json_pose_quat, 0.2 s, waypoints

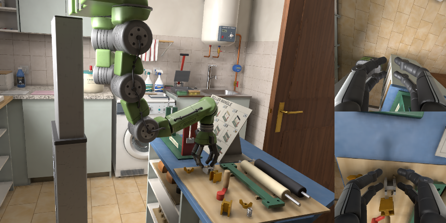R 437 -189 38, 0 -7 -100, 100 -2 0, 32, tips 18 -24 146, 18 24 147, -18 24 147, -18 -24 146. L 326 597 197, 0 0 -100, 99 11 0, 16, tips 18 16 147, 18 -16 147, -18 -16 147, -18 16 147. Base. Camera -204 -1096 524, 42 88 -23, 90 -42 6
{"right": {"position": [0.437, -0.189, 0.038], "rotation": [0.026, 0.715, 0.698, -0.026], "gripper": 0.032, "thumb": [0.018, -0.024, 0.146], "index": [0.018, 0.024, 0.147], "middle": [-0.018, 0.024, 0.147], "ring": [-0.018, -0.024, 0.146]}, "left": {"position": [0.326, 0.597, 0.197], "rotation": [0.001, -0.666, -0.746, -0.001], "gripper": 0.016, "thumb": [0.018, 0.016, 0.147], "index": [0.018, -0.016, 0.147], "middle": [-0.018, -0.016, 0.147], "ring": [-0.018, 0.016, 0.147]}, "base": [0.000, 0.000, 0.000]}

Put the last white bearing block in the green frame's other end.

{"right": {"position": [0.437, -0.189, 0.033], "rotation": [0.027, 0.715, 0.698, -0.025], "gripper": 0.024, "thumb": [0.018, -0.019, 0.146], "index": [0.018, 0.019, 0.147], "middle": [-0.018, 0.019, 0.147], "ring": [-0.018, -0.020, 0.146]}, "left": {"index": [0.018, -0.015, 0.147]}}
